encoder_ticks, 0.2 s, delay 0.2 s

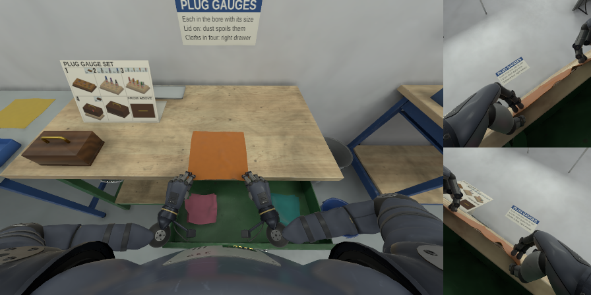R joints 36 46 -115 115 -76 -83 119, 378 -104 901, 78 25 -58, 55 17 81, 15, tips 15 32 124, 24 61 125, 6 62 125, -10 40 66, -21 39 60. L joints 18 52 -93 116 -84 -70 118, 379 130 902, 78 -23 -58, -56 17 -81, 12, tips 16 -33 125, 24 -59 126, 6 -60 126, -10 -40 66, -22 -39 59. Torso joints 791. Base. Head 0 54. Camera 123 0 1493, 58 0 -81, 0 -100 0
2462,2566,739,3353,1181,1105,3396,15,15,32,124,24,61,125,6,62,125,-10,40,66,-21,39,60,2253,2643,995,3363,1093,1249,3393,12,16,-33,125,24,-59,126,6,-60,126,-10,-40,66,-22,-39,59,791,0,0,2048,2049,2667

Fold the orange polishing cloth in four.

2466,2570,742,3361,1185,1110,3392,1,15,38,124,24,53,125,6,54,125,-10,40,67,-21,39,60,2257,2645,999,3371,1101,1253,3387,0,15,-39,124,24,-52,125,6,-53,125,-10,-40,67,-21,-39,59,791,0,0,2048,2049,2667
